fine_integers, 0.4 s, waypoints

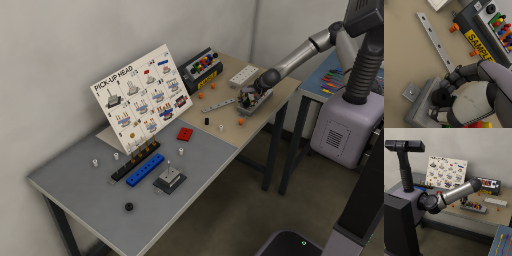R 503 -147 896, -1 -1 -100, 100 -2 -1, 29, tips 13 19 104, 20 61 105, 5 60 106, -8 34 55. Base. Camera -161 941 1833, 51 -56 -65, -74 -67 0
50270,-14658,89588,-22449,-21951,222,2939,1277,1850,10435,1986,6063,10499,525,6034,10552,-805,3362,5514,0,0,0

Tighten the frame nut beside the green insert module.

50270,-14658,89588,-16047,-26951,21,1875,1282,2418,10434,1985,5423,10498,524,5742,10541,-806,3412,5453,-41,-58,-8
